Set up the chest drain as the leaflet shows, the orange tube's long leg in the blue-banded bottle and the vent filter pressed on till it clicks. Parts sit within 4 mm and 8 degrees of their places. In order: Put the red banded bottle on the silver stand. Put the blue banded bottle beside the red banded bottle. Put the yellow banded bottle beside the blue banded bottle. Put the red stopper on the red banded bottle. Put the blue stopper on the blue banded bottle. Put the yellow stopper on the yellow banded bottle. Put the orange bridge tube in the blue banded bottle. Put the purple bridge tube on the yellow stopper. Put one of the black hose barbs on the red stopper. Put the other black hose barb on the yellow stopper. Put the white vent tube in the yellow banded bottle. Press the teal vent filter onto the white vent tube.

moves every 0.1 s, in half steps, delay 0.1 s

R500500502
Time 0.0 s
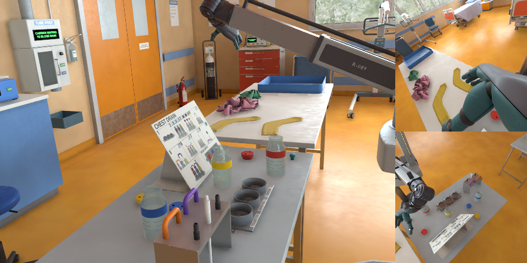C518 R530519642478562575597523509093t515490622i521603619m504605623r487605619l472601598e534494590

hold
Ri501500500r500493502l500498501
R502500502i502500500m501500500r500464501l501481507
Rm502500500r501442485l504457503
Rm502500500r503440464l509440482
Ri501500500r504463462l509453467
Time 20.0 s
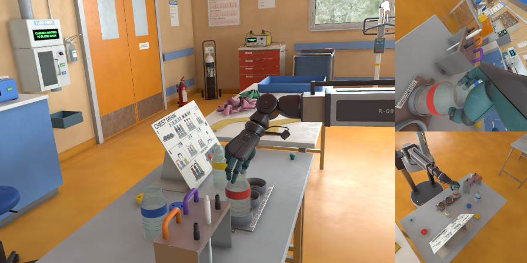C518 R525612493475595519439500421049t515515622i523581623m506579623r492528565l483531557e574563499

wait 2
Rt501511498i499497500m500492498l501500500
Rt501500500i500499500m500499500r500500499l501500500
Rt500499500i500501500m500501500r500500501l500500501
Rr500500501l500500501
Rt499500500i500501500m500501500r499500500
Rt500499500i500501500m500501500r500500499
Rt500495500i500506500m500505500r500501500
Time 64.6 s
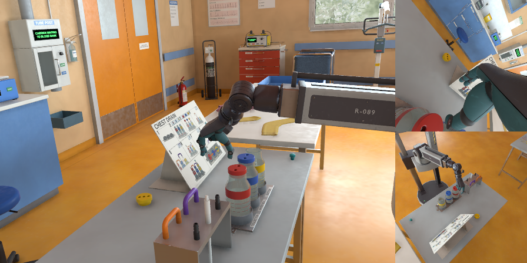C518 R509597501515595526413500549076t515502622i523593622m506593623r492532578l482532570e552550471

R452506523500494500500
R424518533500490498500
R411530539500488498500
R405544542502486500500
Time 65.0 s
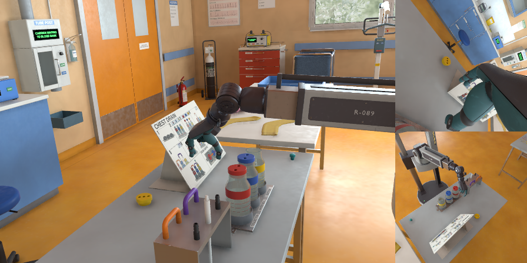C518 R498599506515595527411502545076t515502622i523593622m506593623r492532578l482532570e543551475

R405554540502484502500
R410558537502484502500
R412560537502486502500
R409562539502486502500
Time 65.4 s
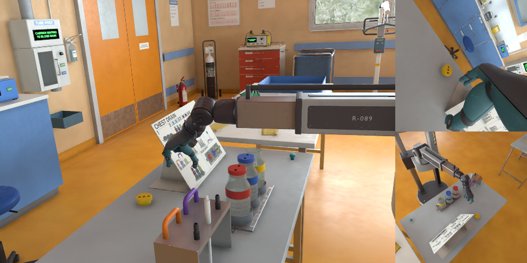C518 R478611514512595529406501535076t515502622i523593622m506593623r492532578l482532570e525560484

R409562539504484503500
R412562535504484503500
R414562536502484502500
R416566536502484502500
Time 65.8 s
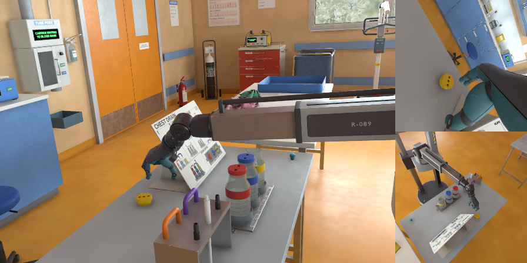C518 R459624521509594532403501525076t515502622i523593622m506593623r492532578l482532570e508572493

R422566535502486502500
R440556525502490502500
R461540516502492500500
R480522509
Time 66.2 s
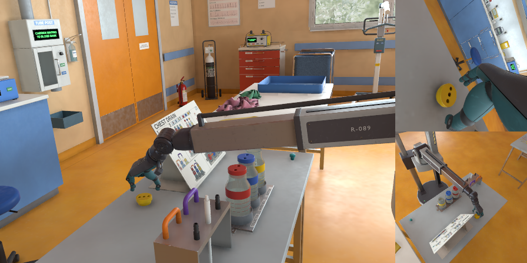C518 R444637527506594534401501516076t515502622i523593622m506593623r492532578l482532570e493583500

R495506503500498502500
hold
hold
R501516504t500501500i500498501m500499500
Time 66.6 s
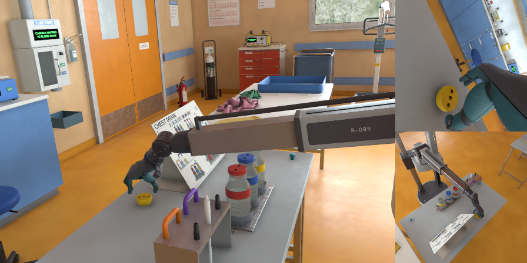C518 R443638528505594534401500514076t515502622i523593622m506593623r492532578l482532570e491586502

R501530504t500503500
R499536504t500509500i500496501m500496500r500499498l501500499
R500530502t500500499i500499500m500501500r500499500l500500501
R500518502t500505500i500497501m500497500r500499499l501500500
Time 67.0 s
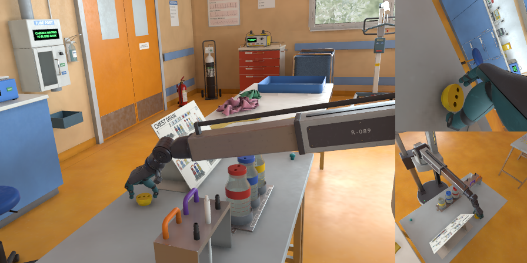C518 R442644528505594534401500514068t515507622i523590623m506591623r492531577l482532570e491591502

Rt500497500i500501500m500500499r500500501l500500501
hold
R502500500m500501500
hold
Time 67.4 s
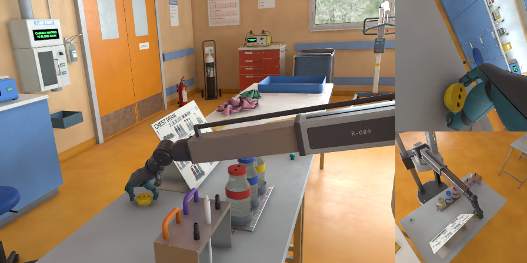C518 R442646528505594534401500514070t515505622i523590623m506591622r492531578l482532570e491593502

hold
Rt500504500i500497500m500496500
Rt500505500i500496500m500495500
Rt500505500i500494500m500495500
Ri500493500m500495500
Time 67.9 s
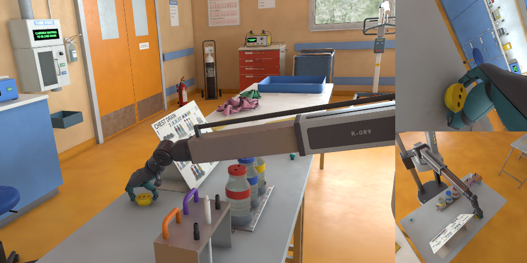C518 R442646528505594534401500514064t515508622i523587623m506587623r492531579l482532570e491593502

Rt500502500i500493500m500495500
Rt500502500i500493500m500495500
Rt500502500i500494500m500495500
Rt500499500i500499500m500495500
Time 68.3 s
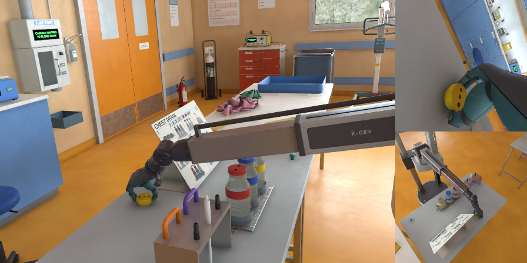C518 R442646528505594534401500514055t515510622i523579623m506581623r492531579l482532570e491593502

Rm500495500
Rm500495500
Rt500507499i500498500m500498499r500500499
Rt500514498i500494500m500496499r500499496l501500498
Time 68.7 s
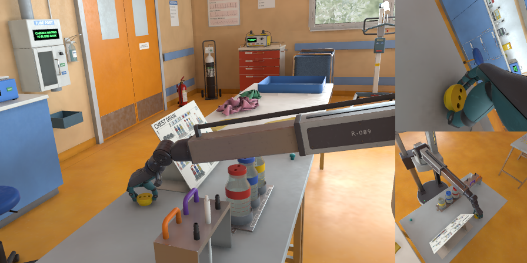C518 R442646528505594534401500514054t515509622i523579623m506577623r492531579l482532570e491593502

Rt501520497i499491500m500492498l502499496
Rt501518497i499489499m500489497r500499496
R504490503500498500500t501518497i499487499m500488497r500499496l502499496
R510472501500496500500r500499496l501499496
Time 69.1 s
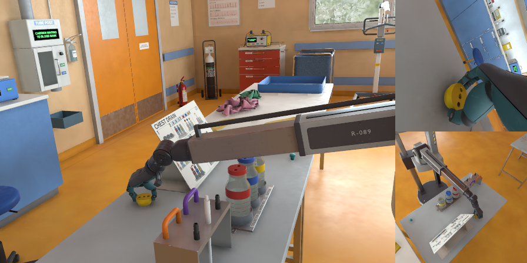C518 R443646528505594534401500514051t515513622i524579623m506578623r492530575l483531567e491593502

R528454500500490500500i499489499r500499496l501499496
R555444498500482500500t501519496r500499496l501499496
R575440497500476500500r500499496l501500497
R588440495500474500500r500499496l501500497
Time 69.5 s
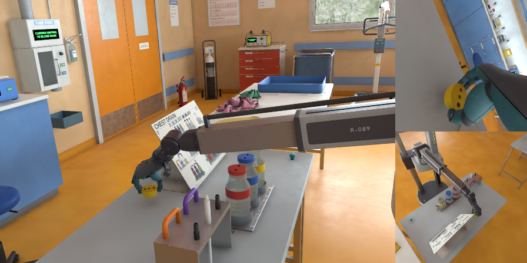C518 R450636527502594535400500504051t515512622i524579623m507578623r492529570l484530561e498586503

R592442495498472500500r500499496
R593446500498472500500
R596446504500472500500r500500497l500501499
R596446510500472498500
